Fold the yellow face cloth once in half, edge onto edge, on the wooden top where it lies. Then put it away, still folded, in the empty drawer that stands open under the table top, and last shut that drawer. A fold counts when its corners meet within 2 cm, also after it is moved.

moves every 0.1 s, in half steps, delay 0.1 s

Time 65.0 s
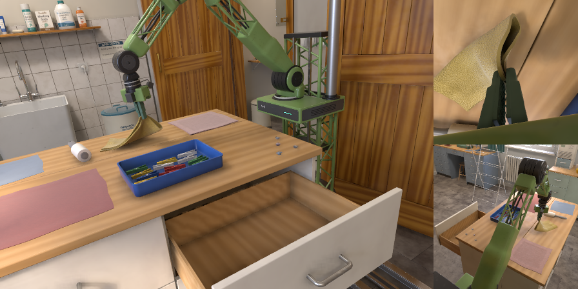C522 R414580542510599506591493459005e487447586

R468410523506486478500
R467410521506486478500
R469410518506486478500
R482406510508484478500
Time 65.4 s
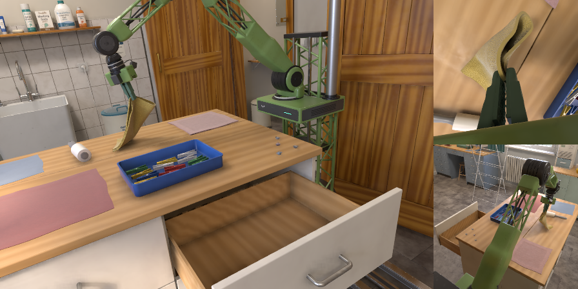C522 R407560546524596512593481468005e483449589

R496404501508484478500
R510406488506486478500
R519410480506488480500
R522422479507488482500
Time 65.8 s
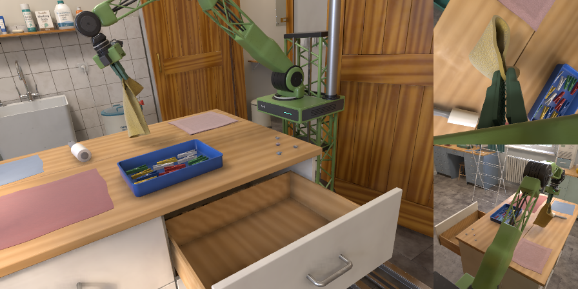C522 R405539547536591520592468477005e480452588

R521434482505490485500
R515450485504494487500
R512464488502496491500
R507484493501496496500
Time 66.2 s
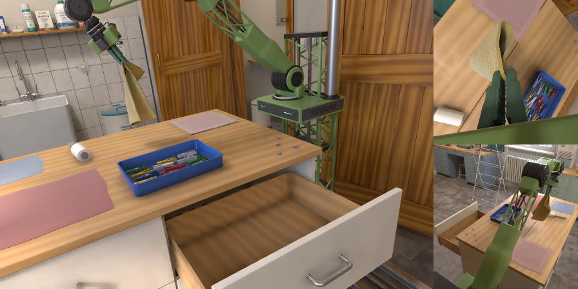C522 R410523543544586526590459482005e480454584

R502496498
R500500500500500498500
hold
hold
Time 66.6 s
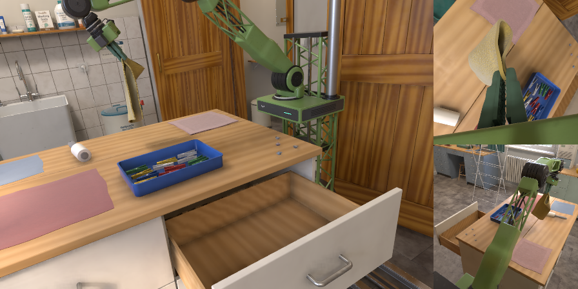C522 R410521542546585527589457483005e480454584

B500501500
B500506500
B500512500
B500518500
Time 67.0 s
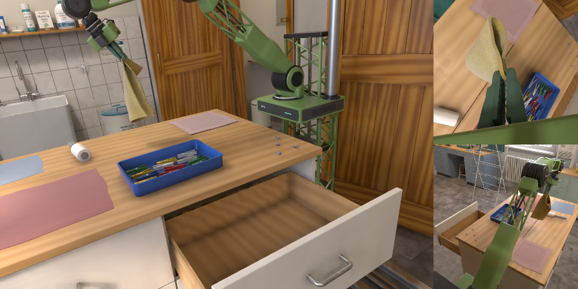C522 R411521542546585527589457483005e481454583

B500524500
B500530500
B500536500
B500541500
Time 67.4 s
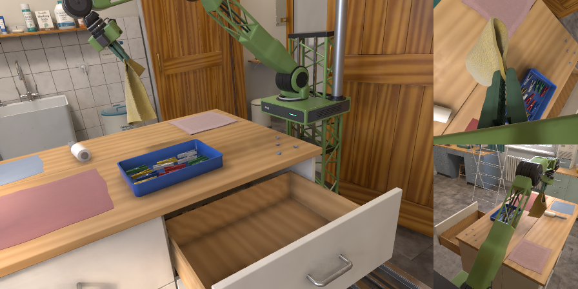C522 R416521533546585527589457483005e486454574

B500546500
B500550500
B500554500
B500558500
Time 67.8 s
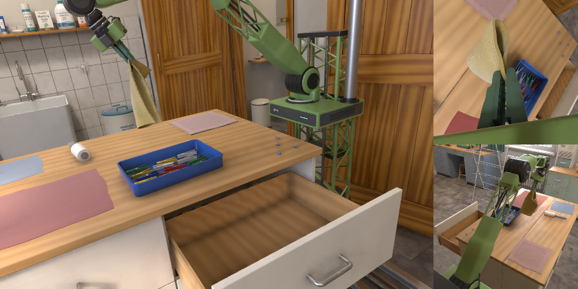C522 R425521515546585527589457483005e495454557

B500561500
B500563500
B500565500
B500567500
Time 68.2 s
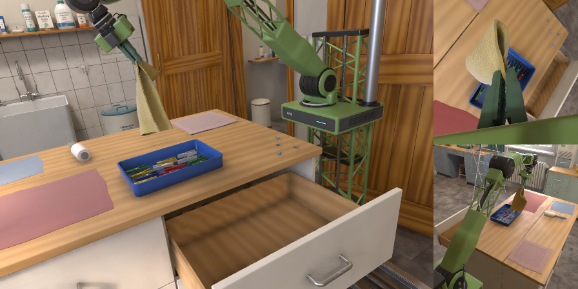C522 R438521492546585527589457483005e508454533

B500568500
B500568500
B500567500
B500567500
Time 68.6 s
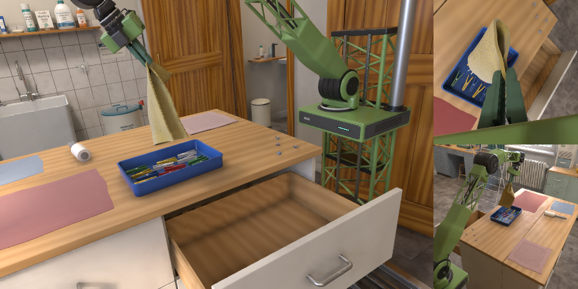C522 R453521466546585527589457483005e523454507

B500566500
B500564500
B500561500
B500558499
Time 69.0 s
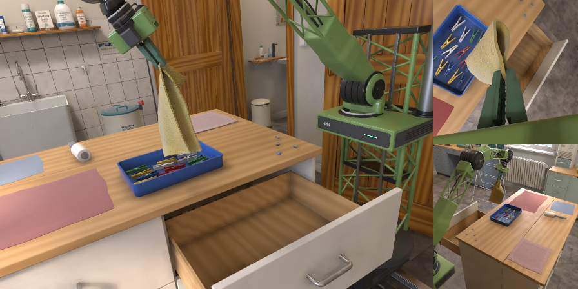C522 R467521440546585527589457483005e537454481

B500554499
B500550500
B500546500
B500542500
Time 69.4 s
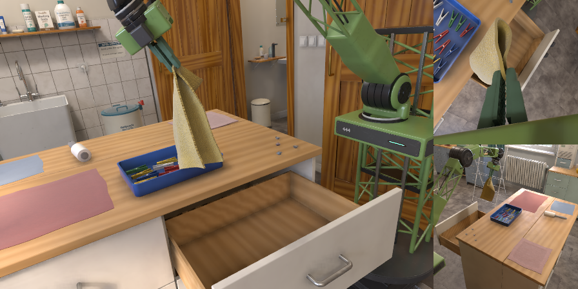C522 R478521419546585527589457483005e548454460

B500536500
B500531500
B500525500
B500519500
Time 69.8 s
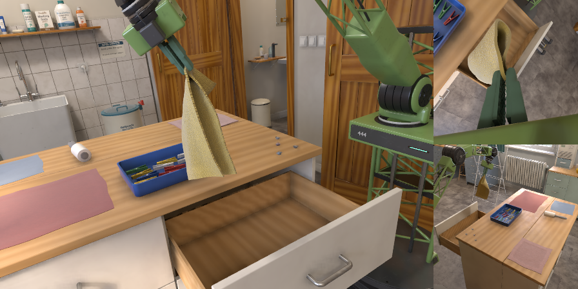C522 R486521405546585527589457483005e556454446

B500513500
B500507500
hold
hold
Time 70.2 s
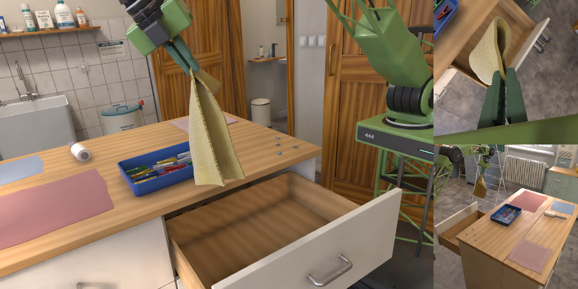C522 R490521399546585527589457483005e559454440

hold
hold
hold
hold
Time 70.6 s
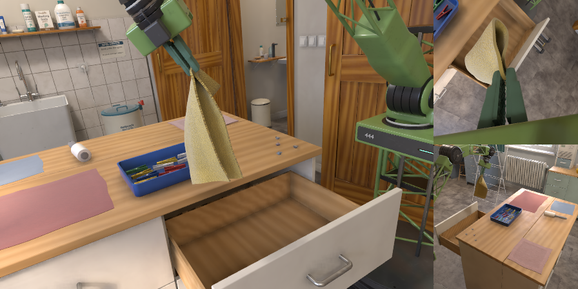C522 R489521399546585527589457483005e559454441

hold
hold
hold
hold
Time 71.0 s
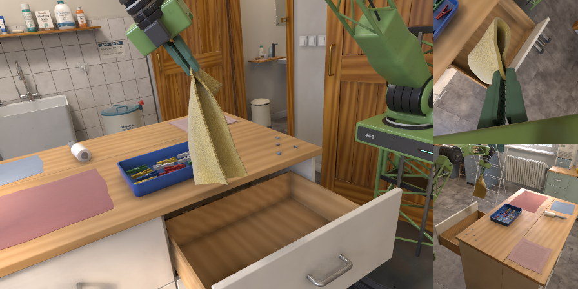C522 R489521399546585527589457483005e559454441

hold
hold
hold
hold
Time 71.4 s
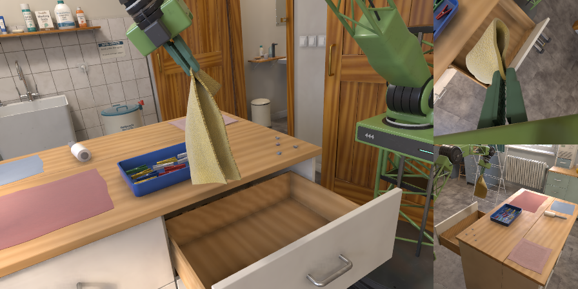C522 R489521399546585527589457483005e559454440

hold
hold
hold
hold
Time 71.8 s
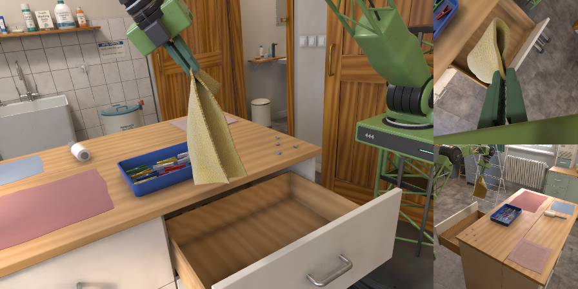C522 R489521399546585527589457483005e559454440

hold
hold
hold
hold
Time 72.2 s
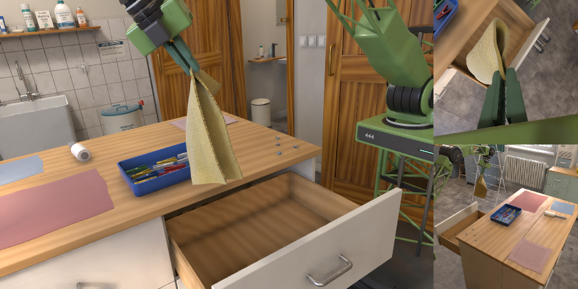C522 R489521399546585527589457483005e559454440

hold
hold
hold
hold
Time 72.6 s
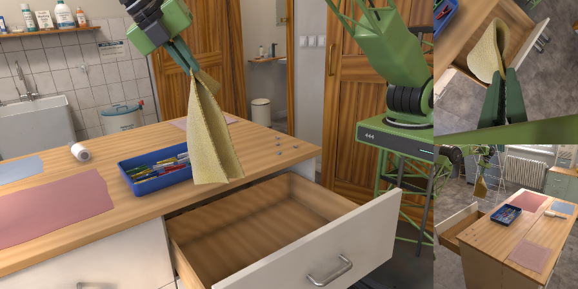C522 R489521399546585527589457483005e559454440

hold
hold
hold
hold
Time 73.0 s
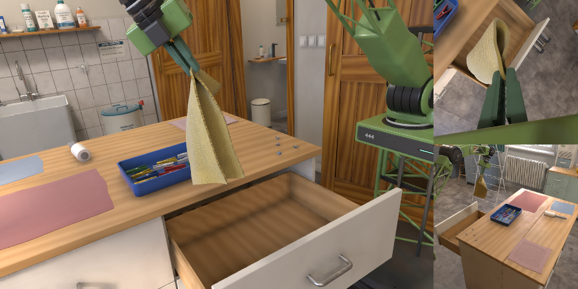C522 R489521399546585527589457483005e559454440

hold
hold
hold
hold
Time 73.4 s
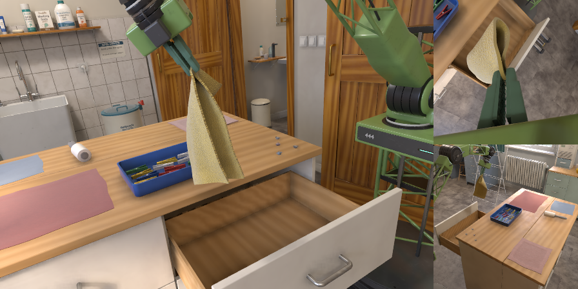C522 R489521399546585527589457483005e559454440

hold
hold
hold
hold
R502522502502500498500
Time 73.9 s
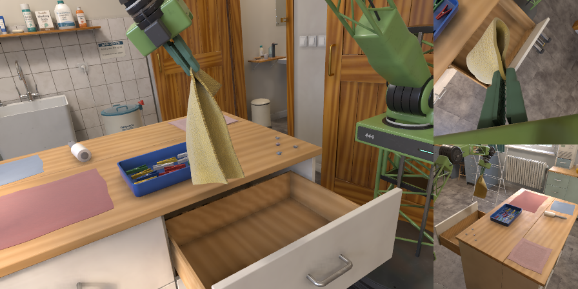C522 R489521399546585527589457483005e559454440

R502548502501500496500
R502572502503500495500
R505584503503500493500
R507594503503500493500
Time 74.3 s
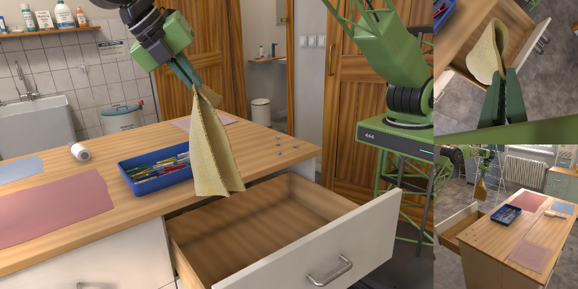C522 R490531400548583528588456482005e558457439

R505604505505500493500
R507608505505500493500
R507606505505502493500
R507604505505502493500
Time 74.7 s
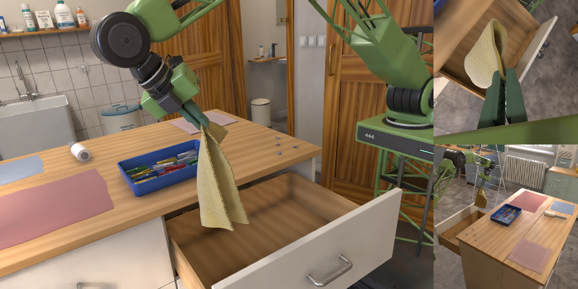C522 R491553401552579531585451481005e552464436

R505606503505500493500
R505608503504500491500
R507606505504500491500
R509604506505500493500
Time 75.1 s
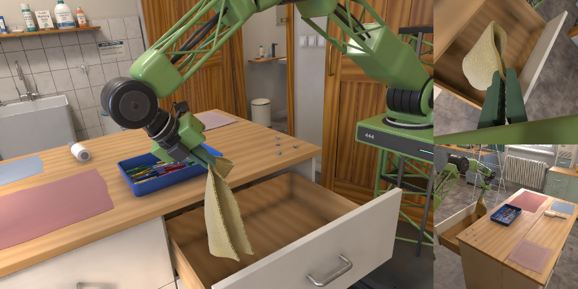C522 R493577401557575533582447478005e545476432

R514600508503500493500
R527588511503500495500
R544574518
R560558523
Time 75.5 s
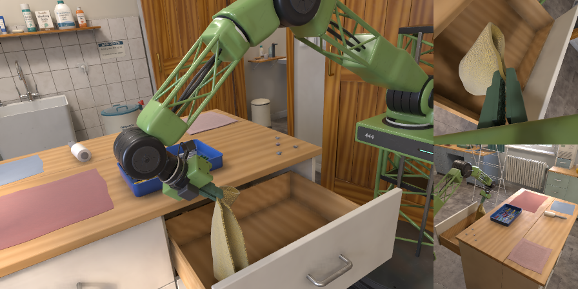C522 R496599404561571536579444476005e539487429

R566548526498500502500
R569542527496498503500
R571540529497498505500
R571542529495498507500
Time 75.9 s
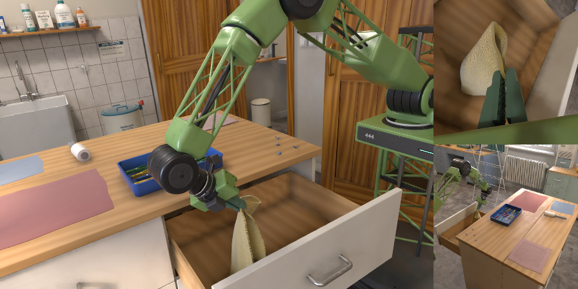C522 R511611409560572536580444477005e542483429

R569544527494498509500
R564550526492496512500
R562552525489496514500
R561554523487496517500
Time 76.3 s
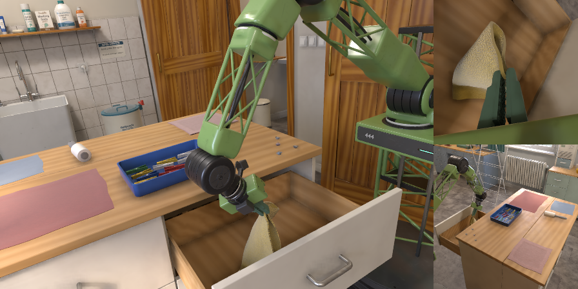C522 R526621416554577534584449481005e547476429

R560556523487496519500
R557558521487496519500
R555560520486496521500
R552564518484496523500
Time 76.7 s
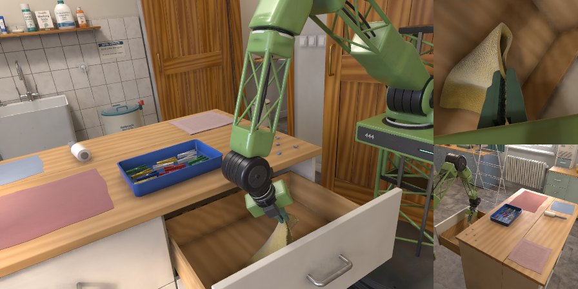C522 R539634421542586527591459488005e550472428

R549564519483496526500
R547564519483496526500
R544560518484496523500
R537552513487498519500
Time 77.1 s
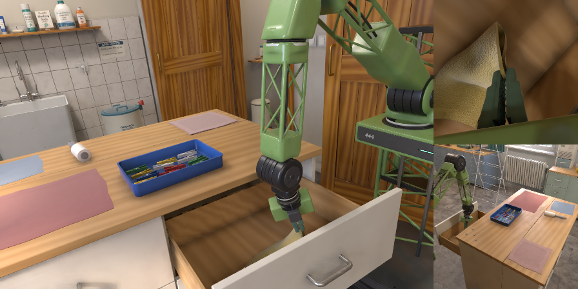C522 R550648426525595517597475495005e550474426

R533544510489498516500
R531542510491498514500
R529540513491498514500
R529540511491498514500
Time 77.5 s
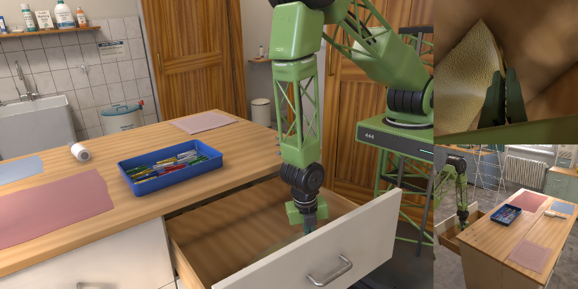C522 R558659429513599508599488499005e548480422

R528538509491498514500
R526534509492498512500
R520528510494498509500
R511516506
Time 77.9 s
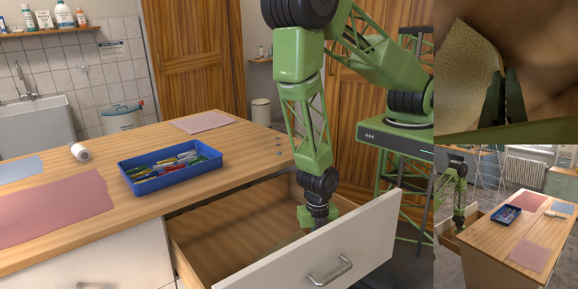C522 R564667431503600502600497501005e545490417

R504506501498500502500
hold
hold
R500500500500498500520
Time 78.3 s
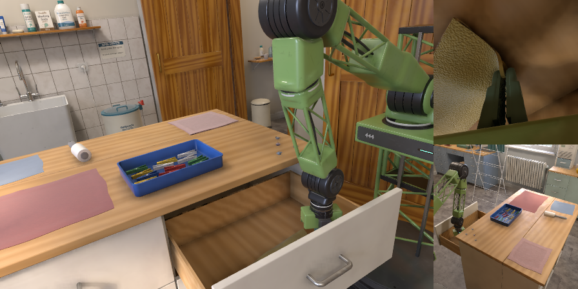C522 R566669432500600500600500501005e543493416

R506494499
R512490500500500500539
R518484500
R522480500
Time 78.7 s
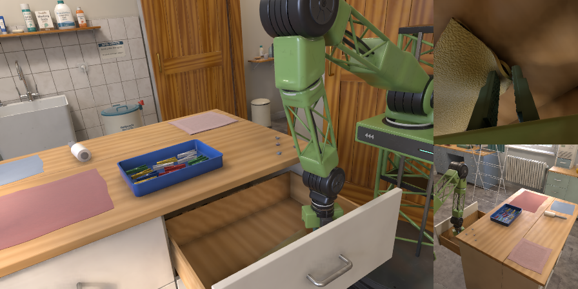C522 R567668432500600500600500502026e544492416

R516466501
R506452499
R495434497
R484424493502498500512
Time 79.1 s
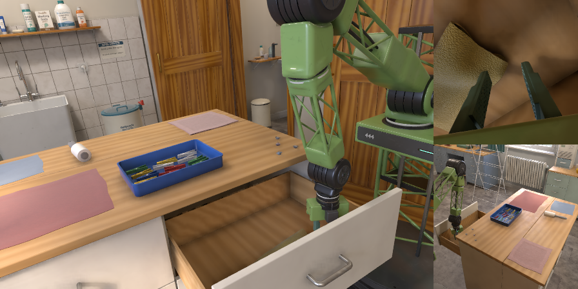C522 R570661432500600500600500502045e549485416

R464424485503486495500
R444432476506474489520
R431440473508468486500
R426444467506468487514
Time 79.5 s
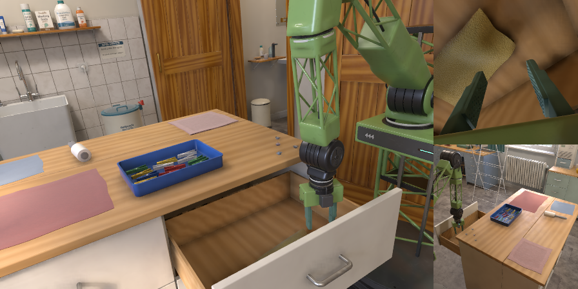C522 R563644428504600502599496512065e558466425

R422446466505470485500
R422446466505470485515
R429444461503468485500
R440440455501472485509
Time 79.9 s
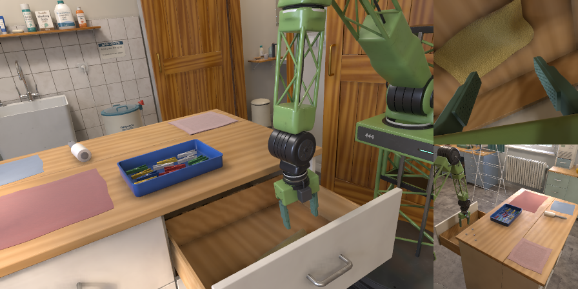C522 R546632421514599509592484535086e562458432

R456436443494484489500
R471432432484498491504
R482428428480504492500
R490430427482504493503
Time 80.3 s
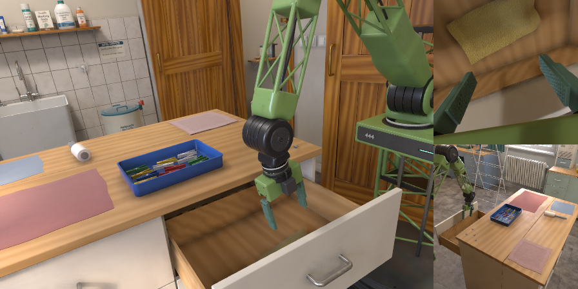C522 R536618408522597507585478547099e565453434

R494434430484504493500
R496442438484504493500
R495454452487504494500
R497466464491502496500
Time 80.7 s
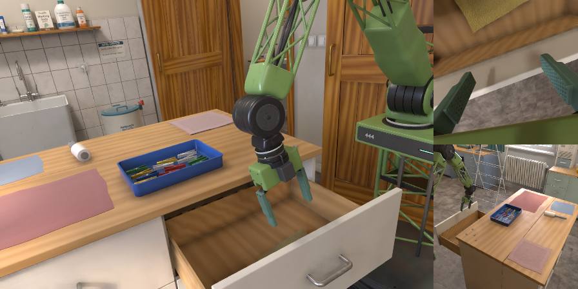C522 R535603393527596494585479548102e571447435

R498484480
hold
hold
R500500500
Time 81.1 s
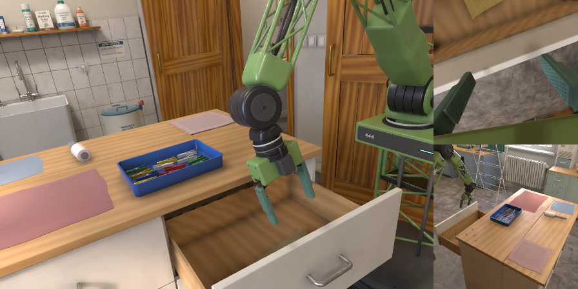C522 R534598388529595490585479548102e573446435

R500500502
R504504509500494500500
R506510519498486500500
R507516527498478502500
R509518535500472502500
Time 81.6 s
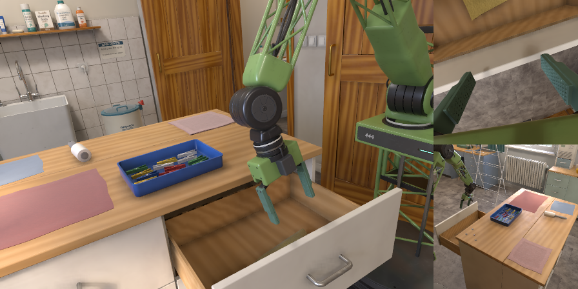C522 R535599390529595491583479552102e572446436

R512522540503468504500
R510524543505466505500
R512522542505464505500
R513522544505462503500
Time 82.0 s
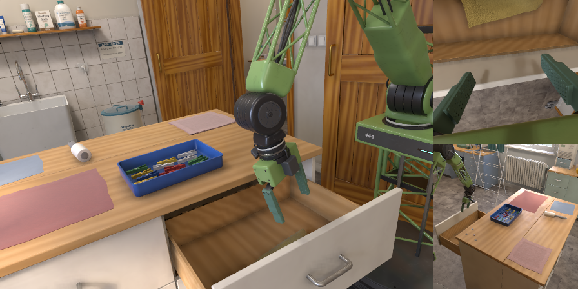C522 R537604399528596499569481570102e571447436

R513522544504464501500
R512524542502464502500
R512524542500464502500
R513522544500466500500
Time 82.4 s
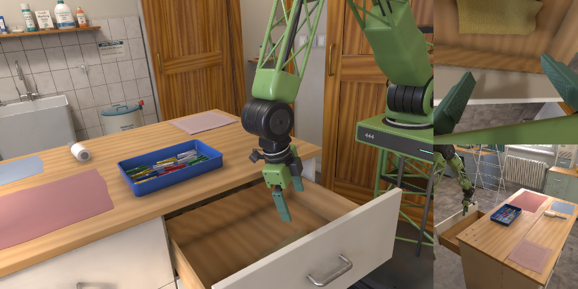C522 R540609408525597509547480586102e571447436

R514524542500466498500
R518524539498466498500
R519524537495468497500
R521526537493468497500
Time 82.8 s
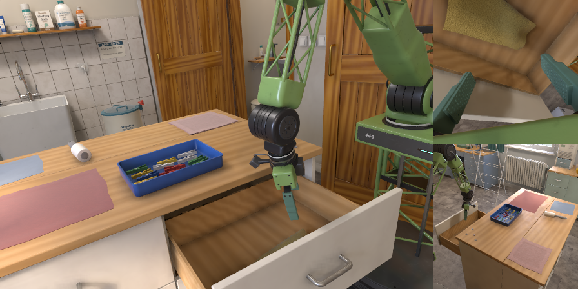C522 R543614418522597514522481596102e569448436

R527532535493466495500
R534534536493466495500
R537538535493468495500
R543538534491468496500
